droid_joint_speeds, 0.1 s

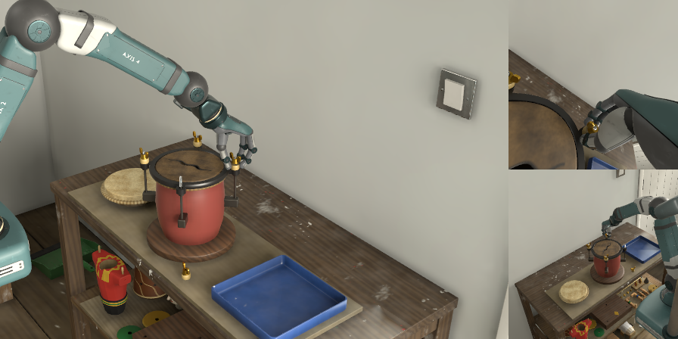R joints 11 23 103 17 0, 641 -96 230, 0 0 -100, 98 -19 0, 15, tips 15 31 125, 24 60 125, 7 62 126. Torso joints 616. Base. Camera -291 -1314 1029, 56 68 -47, 78 -62 2

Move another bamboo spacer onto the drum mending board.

[0.00, 0.00, 0.00, 0.00, 0.00, 1.00, 0.000, 0.033, -0.009, 0.000, -0.022, -0.014, -0.010, -0.020, -0.009, 0.000, 0.000, 0.000, 0.00]
